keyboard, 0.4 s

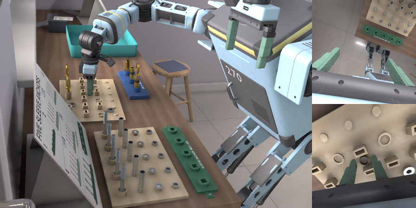R -210 655 1305, -1 100 0, 6 0 -100, 36. L 235 270 795, 0 100 0, -41 0 91, 110. Base. Camera 689, 4 47 88, 100 -9 0

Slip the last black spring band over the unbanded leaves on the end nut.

R> f6 x36
